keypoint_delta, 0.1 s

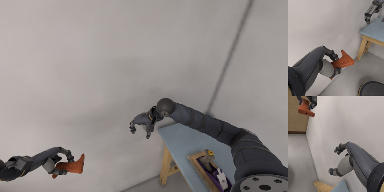R -16 472 385, 0 100 0, -88 0 47, 62, tips 15 8 125, 24 85 125, 6 86 125, -10 40 66, -21 39 59. L -316 502 244, 43 90 -1, -3 0 -100, 24, tips 15 -26 124, 23 -65 125, 7 -65 125, -10 -42 56, -22 -41 51. Base. Head -27 33. Camera 710, 0 54 84, 100 0 0

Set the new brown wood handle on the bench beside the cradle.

R501500501496500502504500498t500500500i500500500m500500501r500500500l500500500 L501500502500500514499500486t502478493i499511497m499510496r500500500l501501500 B500500468
